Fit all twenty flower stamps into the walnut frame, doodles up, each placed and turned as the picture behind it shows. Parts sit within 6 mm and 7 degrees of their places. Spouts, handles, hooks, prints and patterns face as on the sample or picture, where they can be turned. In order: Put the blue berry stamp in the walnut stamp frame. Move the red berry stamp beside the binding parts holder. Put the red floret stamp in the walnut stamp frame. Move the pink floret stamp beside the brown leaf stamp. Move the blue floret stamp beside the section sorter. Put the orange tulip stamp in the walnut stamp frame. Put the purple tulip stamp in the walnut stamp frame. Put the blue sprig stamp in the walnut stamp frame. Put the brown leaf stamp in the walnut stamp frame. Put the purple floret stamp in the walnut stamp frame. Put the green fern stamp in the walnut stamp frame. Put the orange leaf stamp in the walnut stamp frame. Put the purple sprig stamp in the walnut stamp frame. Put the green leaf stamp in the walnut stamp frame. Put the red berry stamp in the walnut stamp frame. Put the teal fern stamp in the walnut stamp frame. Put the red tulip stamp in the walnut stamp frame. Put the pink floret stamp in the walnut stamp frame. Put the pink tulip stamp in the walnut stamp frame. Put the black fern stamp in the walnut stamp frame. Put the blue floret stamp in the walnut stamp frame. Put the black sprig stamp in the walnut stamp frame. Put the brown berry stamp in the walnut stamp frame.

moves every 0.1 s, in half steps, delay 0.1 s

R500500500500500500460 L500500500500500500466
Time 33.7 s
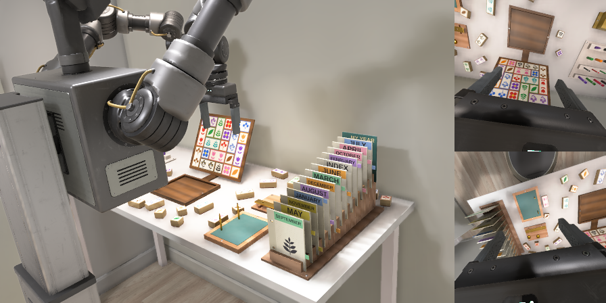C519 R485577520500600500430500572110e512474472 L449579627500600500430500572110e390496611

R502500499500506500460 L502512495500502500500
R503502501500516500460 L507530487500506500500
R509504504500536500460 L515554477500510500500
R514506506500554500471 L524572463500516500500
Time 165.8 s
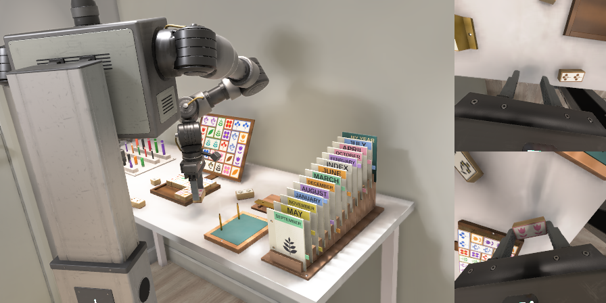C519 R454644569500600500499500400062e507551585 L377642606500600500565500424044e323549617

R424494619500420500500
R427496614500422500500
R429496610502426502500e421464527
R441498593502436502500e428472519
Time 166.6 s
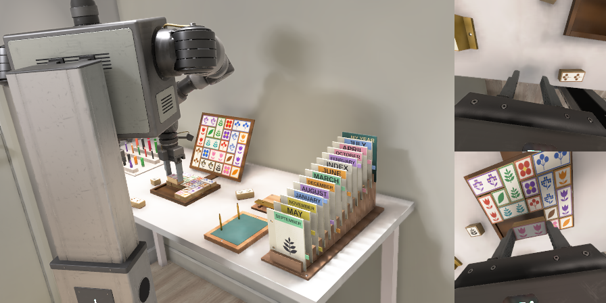C519 R431644603500600500571500430062e482543593 L377642606500600500565500424044e323549617

R498516504500496500500
R500512498
hold
hold
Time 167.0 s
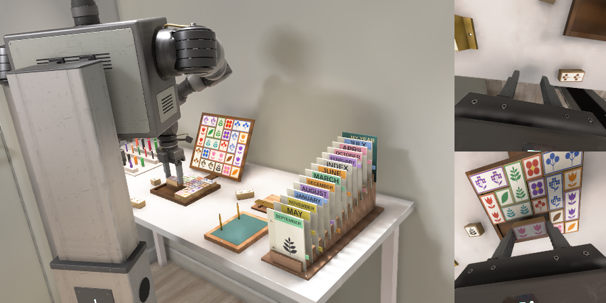C519 R431647604500600500572500431062e481544592 L377642606500600500565500424044e323549617

hold
R500512500
R500526500
R500534500
R502532502
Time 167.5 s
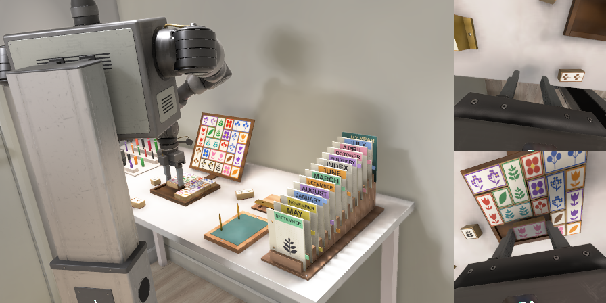C519 R431650604500600500572500431062e480546592 L377642606500600500565500424044e323549617

R504524502
R504514502500500500510
R502506500500500500504
hold
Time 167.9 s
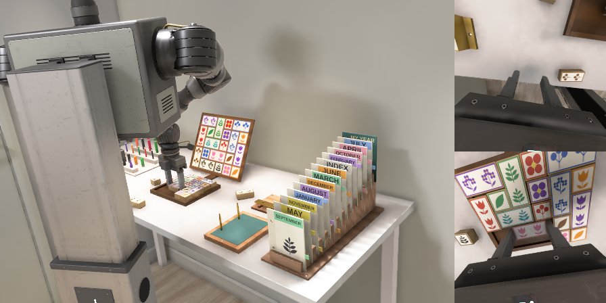C519 R432654604500600500572500431066e479550591 L377642606500600500565500424044e323549617

hold
hold
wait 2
R500490500493500491500
R502484500485500485500
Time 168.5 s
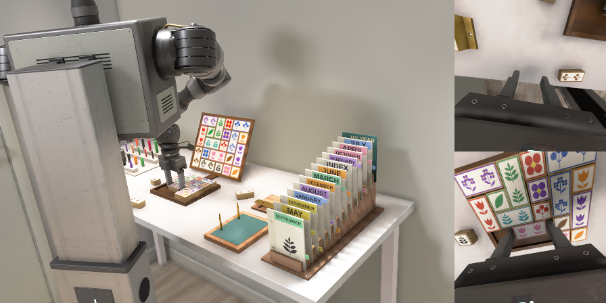C519 R432654604502600498572498431066e478549591 L378642606500600500565500424044e323549617

R502488496487500487500
R507498493 L500500502
R511502489 L509500507
R513500489 L521502514
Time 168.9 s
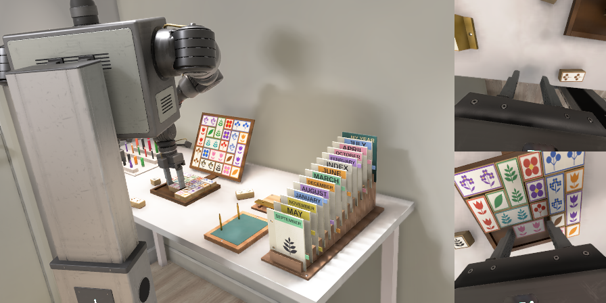C519 R432653603508599493572489431066e473548591 L377643606500600500565500424044e323549617

R509486495 L536504526
R502472500 L547506539
R510466501500502500500 L561508552
R527470495500506498478 L573508561
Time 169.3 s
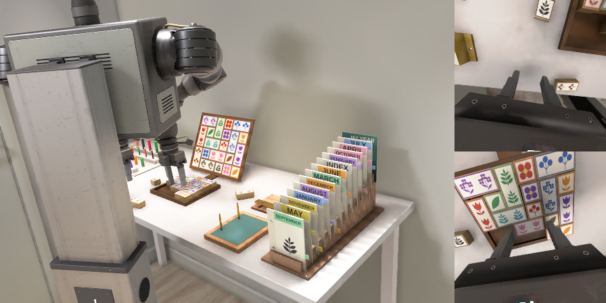C519 R434649603508599493572490431066e476547592 L385643612500600500565500424044e329549618

R555480487500512498500e554480503 L578508564
R580488482500518498500e572484499 L578508562
R609496476500524496500 L565508552
R625498472503528494500 L550510541
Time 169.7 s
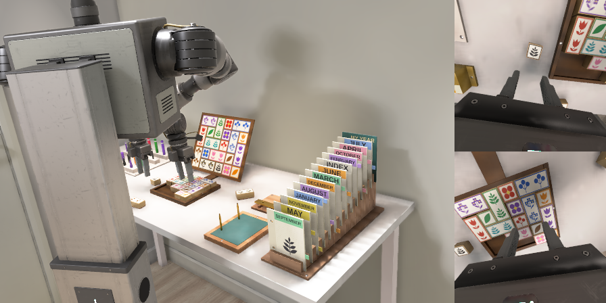C519 R446646600509599493565489425044e486543592 L400645625500600500565500424044e344550620

R634502469503530494500 L532510527
R634506469503530494500 L519512516
R636508469503532494500e613492457 L509512509
R636508469505532494500 L504512502
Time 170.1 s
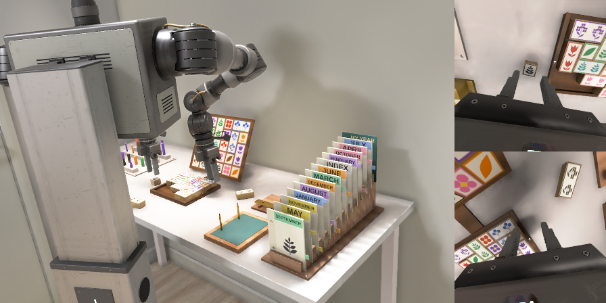C519 R476647593511599493545488411044e515542584 L406648630500600500565500424044e354551620

R633506471505530494500
R634506469505530494500
R636504469503530494500
R636504469503530494500e589484428
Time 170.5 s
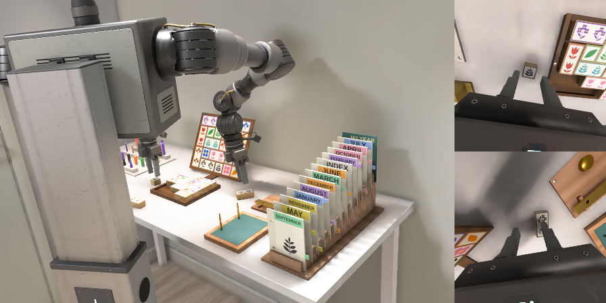C519 R503648587513599493525490404044e536540572 L406649630500600500565500424044e354551620

R635502471505530494500e581482425 L500500500
R633500471505530494500
R635498471505530494500e573494411
R636498469507530495500
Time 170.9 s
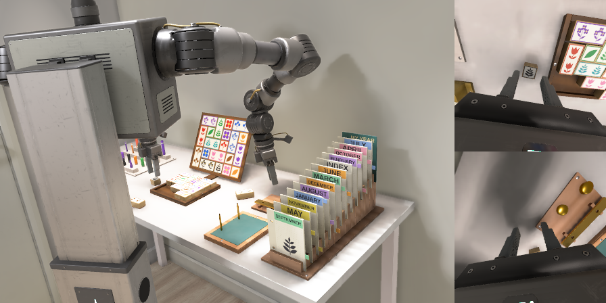C519 R527648582515599493506492401044e548537560 L406649630500600500565500424044e354551620

R638496469507532495500
R636496469507530495500
R631494470505530494500
R623494474505528494500
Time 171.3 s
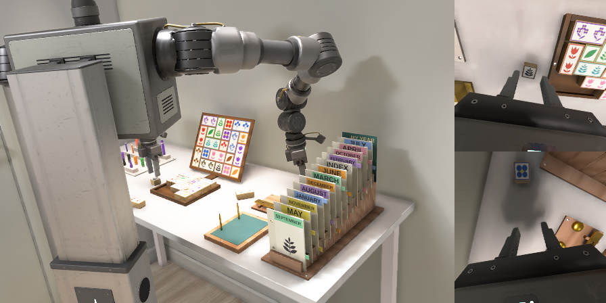C519 R557647575517598493482496402044e561536539 L406649630500600500565500424044e354551620

R605496478504524496500
R584498482504518496500e513494469
R555500487502512496500e505494486
R535500493502508496500
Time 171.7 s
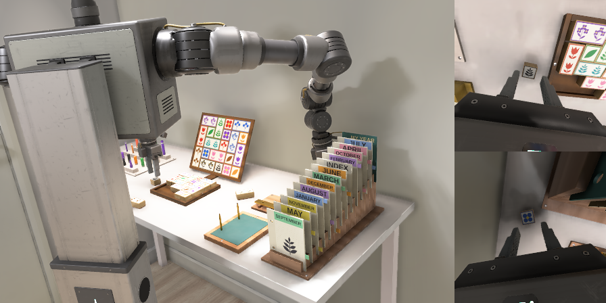C519 R574647572518598493470499405044e564535533 L406649630500600500565500424044e354551620

R516506498
R504510498
hold
hold
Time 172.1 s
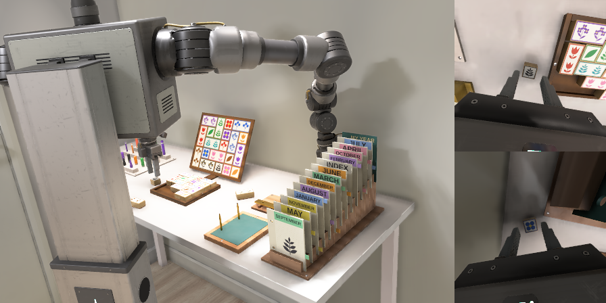C519 R577648571519598494467500406044e564535533 L406649630500600500565500424044e354551620

R500500500
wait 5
L498500502
hold
hold
hold
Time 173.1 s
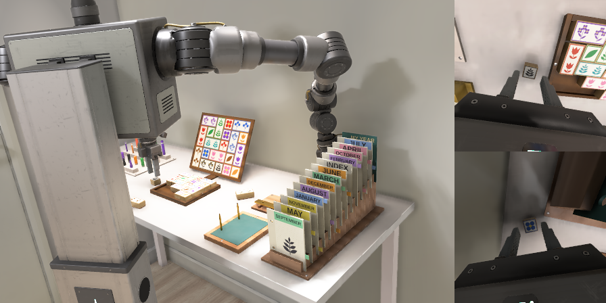C519 R577648571519598494467500406044e564535533 L406649630500600500565500424044e354551620

L500512502
L500524502
L500534502
L500532502
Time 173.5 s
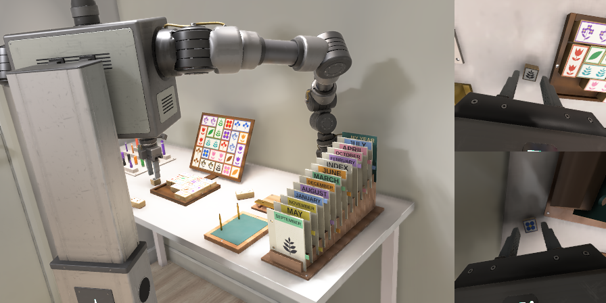C519 R577648571519598494467500406044e564536533 L406652631500600500565500424044e354553619

L498524500
L500512500500500500478
hold
L498500498
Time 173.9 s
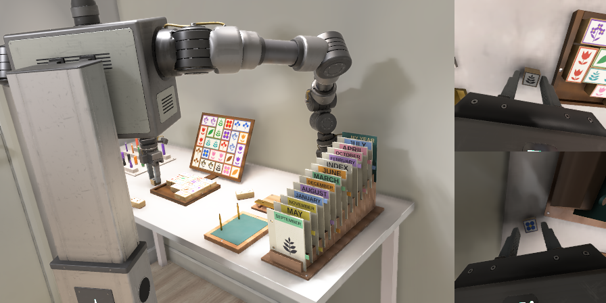C519 R577648571519598494467500406044e564535533 L406656631500600500565500424031e356555618

hold
hold
hold
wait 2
L500488500
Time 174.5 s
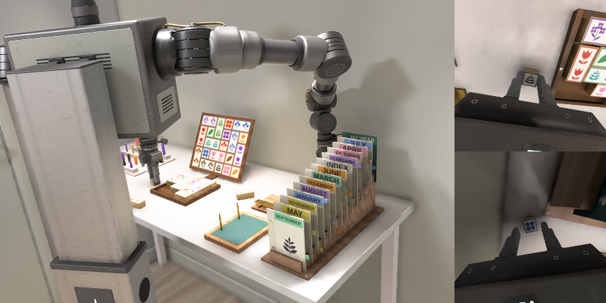C519 R577648571519598494467500406044e564535533 L406656631500600500565500424030e355555618

L500476498
L505464490
L512458479500498500500
L526456460500496500500
